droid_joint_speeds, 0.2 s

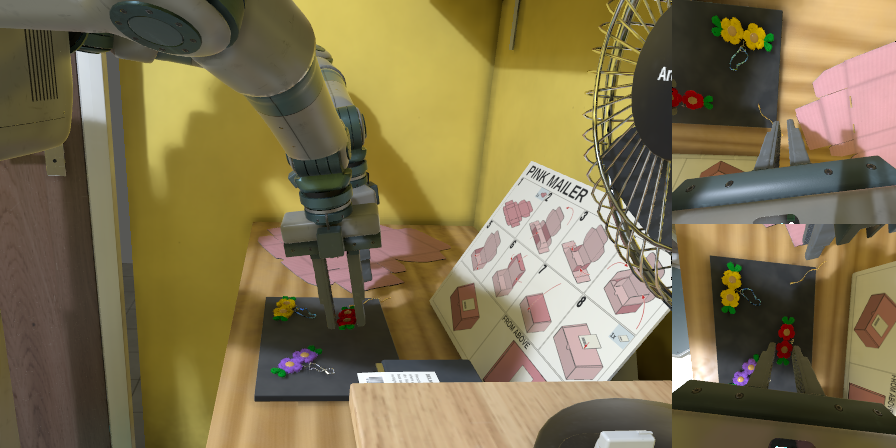R joints 93 12 -119 100 -103 52 -3, 587 37 56, 16 16 -97, 98 10 18, 31. L joints 79 41 -100 111 -117 78 -79, 589 223 52, 19 9 -98, -45 89 -1, 13. Torso joints 750. Base. Camera 677 -667 416, -15 94 -30, 98 17 5

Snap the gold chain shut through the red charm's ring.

[-0.08, -0.05, -0.14, 0.72, -1.46, 0.87, 1.63, 0.78, 0.03, -0.10, -0.06, -0.04, 0.01, -0.04, 0.04, 0.90, 0.001, 0.000, 0.000, 0.00]
